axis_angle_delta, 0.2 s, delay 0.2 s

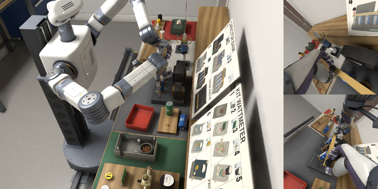R 526 -81 141, 0 -2 -100, 8 100 -2, 31, tips 15 24 124, 24 70 125, 6 70 125, -10 40 64, -22 40 57. L 524 120 143, 0 0 -100, -54 -84 0, 31, tips 15 -24 124, 24 -70 125, 7 -70 126, -10 -40 64, -22 -40 57. Base. Camera 673 -1025 986, -18 70 -69, 98 19 -7

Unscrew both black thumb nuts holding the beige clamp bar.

right position: -0.1 0.0 0.1; rotation: 0.02 -0.01 -1.00 43.3; gripper: 3.1; thumb: 0.0 0.0 0.0; index: 0.0 0.0 0.0; middle: 0.0 -0.1 0.0; ring: 0.0 0.0 0.2; little: 0.1 0.0 0.2
left position: 0.0 0.0 0.0; rotation: -0.01 0.00 -1.00 41.3; gripper: 3.0; thumb: 0.0 0.0 0.0; index: 0.0 0.0 0.0; middle: 0.0 0.0 0.0; ring: 0.0 0.0 0.2; little: 0.0 0.1 0.2
base: 0.0 0.0 0.0
